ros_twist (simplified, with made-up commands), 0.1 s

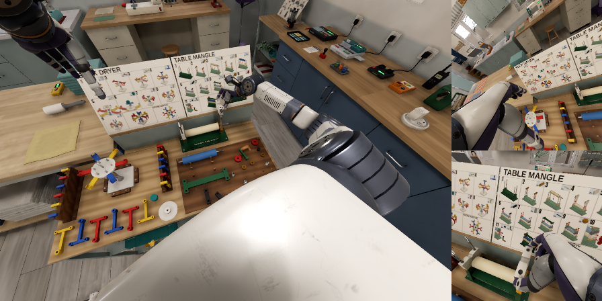R 610 -410 253, 18 50 -85, 94 -34 0, 48, tips 15 6 125, 15 92 126, 6 45 63, -10 42 56, -22 42 51. L 563 -5 568, 0 0 -100, -100 0 0, 96, tips 15 12 123, 21 -106 124, 4 -106 125, -13 -107 122, -28 -104 102. Base. Head -39 57. Camera 104 -44 782, 42 -34 -84, -63 -78 0

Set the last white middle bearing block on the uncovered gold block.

right_twist: {linear: {x: -0.007, y: 0.004, z: -0.174}, angular: {x: 0.00, y: 0.00, z: 0.00}}
right_gripper: {position: 0.032}
right_thumb: {thumb_x: 0.000, thumb_y: 0.000, thumb_z: 0.000}
right_index: {index_x: 0.000, index_y: 0.000, index_z: 0.000}
right_middle: {middle_x: 0.000, middle_y: 0.000, middle_z: 0.000}
right_ring: {ring_x: 0.000, ring_y: 0.000, ring_z: 0.000}
right_little: {little_x: 0.000, little_y: 0.000, little_z: 0.000}
left_twist: {linear: {x: 0.000, y: 0.000, z: 0.000}, angular: {x: 0.00, y: 0.00, z: 0.00}}
left_gripper: {position: 0.096}
left_thumb: {thumb_x: 0.000, thumb_y: 0.000, thumb_z: 0.000}
left_index: {index_x: 0.000, index_y: 0.000, index_z: 0.000}
left_middle: {middle_x: 0.000, middle_y: 0.000, middle_z: 0.000}
left_ring: {ring_x: 0.000, ring_y: 0.000, ring_z: 0.000}
left_little: {little_x: 0.000, little_y: 0.000, little_z: 0.000}
cmd_vel: {linear: {x: 0.000, y: 0.000}, angular: {z: 0.00}}
head: {pan: 0.00, tilt: 0.00}
